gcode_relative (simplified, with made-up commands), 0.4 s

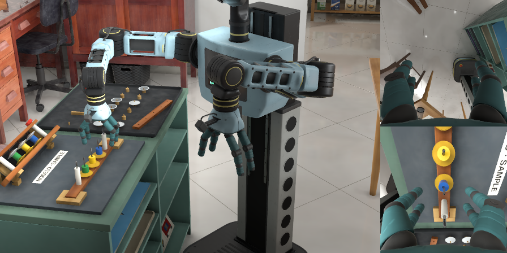R 475 -231 84, 0 0 -100, 58 -81 0, 78, tips 19 -46 131, 19 48 131, -19 48 131, -19 -48 131. L 519 403 276, 0 0 -100, 0 -100 0, 112, tips 19 66 131, 19 -66 131, -19 -66 131, -19 66 131. Base. Camera 1387 1266 947, -59 -68 -43, -74 67 -2

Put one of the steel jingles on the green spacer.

T1 G91 G1 X-24.7 Y-28.5 Z42.1 A0.0 B0.0 C0.0 S38.8
T1 M100 (thumb) 0.0 15.8 -17.9
T1 M100 (index) 0.0 -16.1 -18.0
T1 M100 (middle) 0.0 -16.3 -18.0
T1 M100 (ring) 0.0 16.3 -18.0
T2 G91 G1 X0.1 Y0.3 Z-0.1
